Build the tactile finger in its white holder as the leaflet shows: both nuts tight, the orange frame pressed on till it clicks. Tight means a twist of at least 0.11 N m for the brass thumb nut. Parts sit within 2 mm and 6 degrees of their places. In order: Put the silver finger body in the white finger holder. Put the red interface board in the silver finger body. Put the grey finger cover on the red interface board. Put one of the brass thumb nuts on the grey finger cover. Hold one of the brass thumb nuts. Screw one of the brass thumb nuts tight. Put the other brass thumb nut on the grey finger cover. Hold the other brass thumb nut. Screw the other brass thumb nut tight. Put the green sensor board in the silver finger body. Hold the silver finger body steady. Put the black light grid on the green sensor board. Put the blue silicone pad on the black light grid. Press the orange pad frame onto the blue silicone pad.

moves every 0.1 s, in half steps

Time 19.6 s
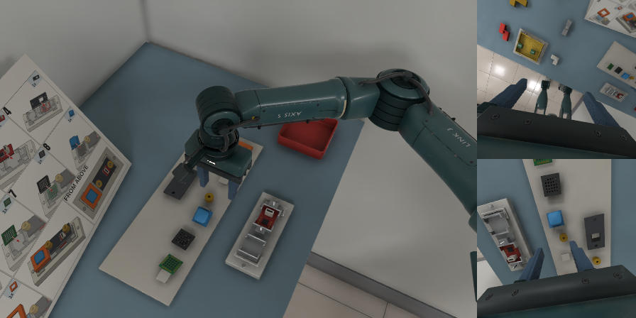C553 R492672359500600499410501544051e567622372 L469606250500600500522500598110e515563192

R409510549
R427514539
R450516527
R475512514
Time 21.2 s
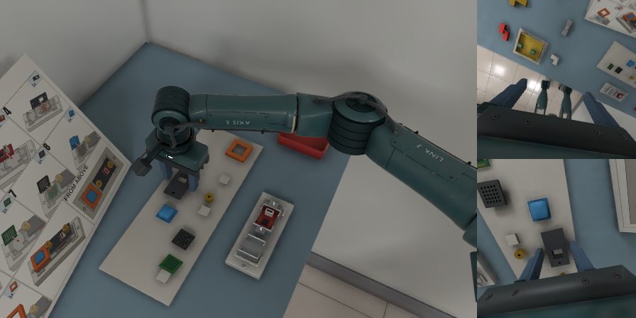C553 R475681367500600501410500543051e551625363 L469606250500600500522500598110e515563192

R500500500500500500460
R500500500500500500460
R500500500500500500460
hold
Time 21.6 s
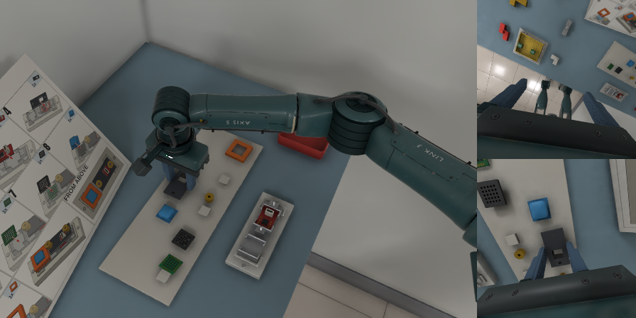C553 R475681367500600501410500543038e551625363 L469606250500600500522500598110e515563192

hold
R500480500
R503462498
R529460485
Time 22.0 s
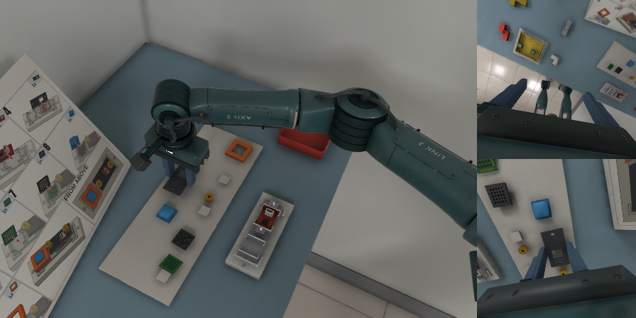C553 R476676367500600501410499543038e552623363 L469606250500600500522500598110e515563192

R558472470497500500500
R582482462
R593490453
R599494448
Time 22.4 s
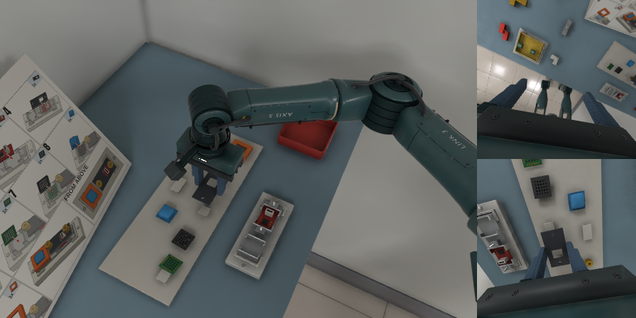C553 R493672359499600501410499543038e566622372 L469606250500600500522500598110e515563192

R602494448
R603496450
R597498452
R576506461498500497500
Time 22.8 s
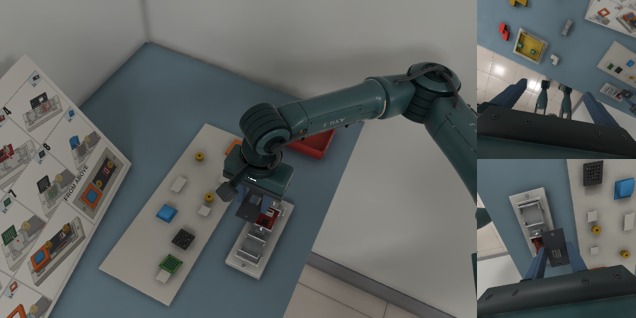C553 R512671350499600501410498543038e583621377 L469606250500600500522500598110e515563192

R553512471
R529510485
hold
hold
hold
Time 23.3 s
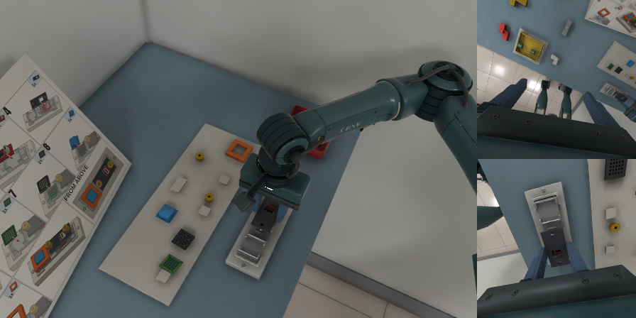C553 R519673346500600500410500543038e588621378 L469606250500600500522500598110e515563192

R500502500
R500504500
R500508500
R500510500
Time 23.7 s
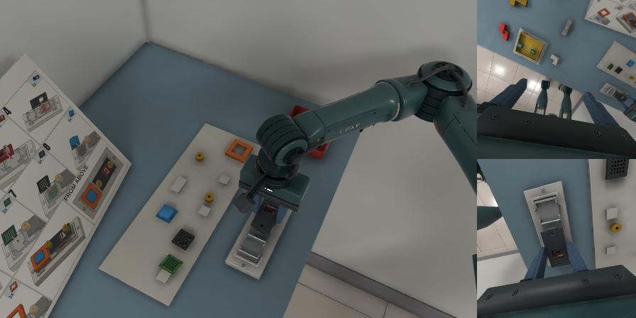C553 R519674346500600500410500543038e588621378 L469606250500600500522500598110e515563192

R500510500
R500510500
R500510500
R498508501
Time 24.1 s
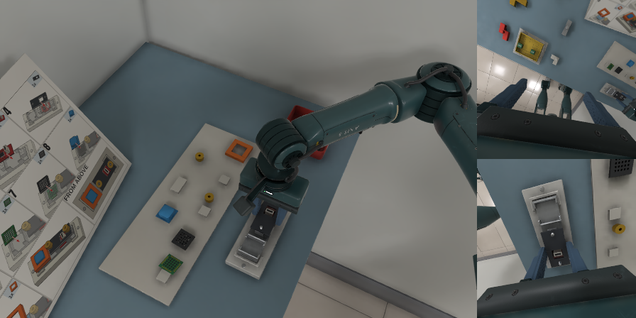C553 R519676346500600500410500543038e588622378 L469606250500600500522500598110e515563192

R498506501
hold
hold
R500502500500500500510
hold
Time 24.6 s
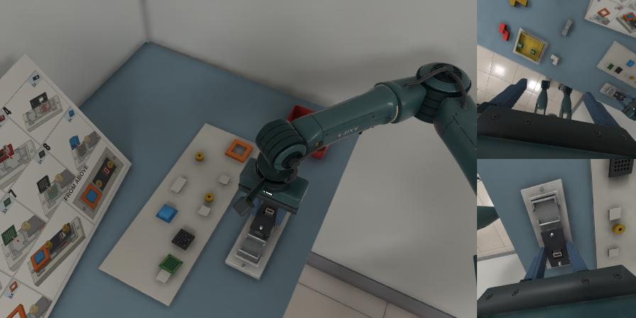C553 R519676347500600500410500543039e588622378 L469606250500600500522500598110e515563192

hold
hold
R502486499
R500462500
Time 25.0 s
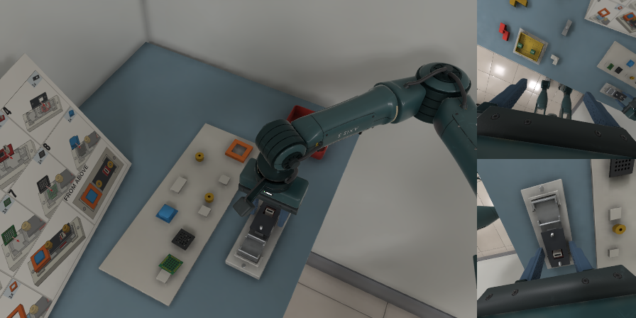C553 R519676346500600500410500543048e588622378 L469606250500600500522500598110e515563192

R484456505500494500500
R460470516500486500500e466492496
R435492528500476500483e447498491
R419506536500468500500e439504487
